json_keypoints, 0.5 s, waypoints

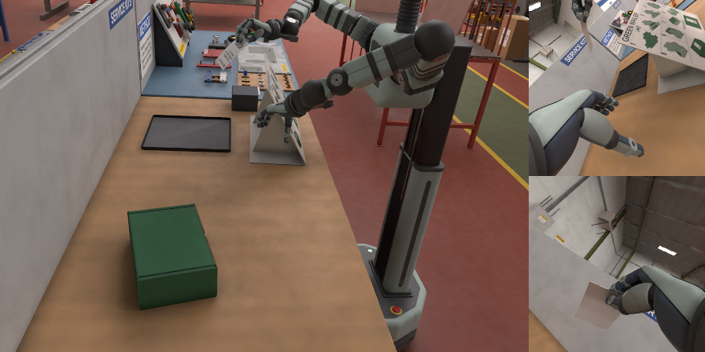R 574 -3 384, 64 52 -57, 59 13 79, 0, tips 13 36 104, 19 44 105, 5 46 105, -8 36 47. L 481 285 208, 12 -16 -98, -63 75 -20, 75, tips 13 4 105, 18 -83 105, 3 -83 105, -11 -83 102. Base. Camera 648 1486 747, -10 -86 -49, -99 8 7
{"right": {"points": [497.0, -65.6, 451.6, 567.7, -4.4, 375.8, 579.6, -1.7, 391.6], "thumb": [12.8, 35.7, 103.7], "index": [19.0, 43.9, 105.1], "middle": [5.5, 46.4, 104.5], "ring": [-8.4, 36.2, 46.9]}, "left": {"points": [466.1, 304.0, 325.2, 450.9, 320.0, 198.1, 510.9, 249.5, 217.3], "thumb": [12.9, 4.1, 104.9], "index": [17.8, -82.8, 105.4], "middle": [3.0, -83.4, 105.3], "ring": [-10.6, -83.3, 102.1]}, "base": [0.0, 0.0, 0.000]}

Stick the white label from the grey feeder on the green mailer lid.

{"right": {"points": [496.1, -68.2, 452.6, 567.1, -6.8, 377.1, 578.9, -4.2, 393.0], "thumb": [14.5, 40.8, 102.2], "index": [18.3, 38.9, 102.7], "middle": [5.3, 43.2, 102.5], "ring": [-8.4, 36.2, 46.8]}, "left": {"points": [466.2, 302.0, 325.6, 451.0, 317.9, 198.7, 510.6, 248.1, 217.4], "thumb": [13.2, 3.3, 104.9], "index": [18.3, -82.0, 105.2], "middle": [3.0, -83.2, 105.3], "ring": [-10.5, -83.5, 102.1]}, "base": [0.5, 1.6, 0.000]}
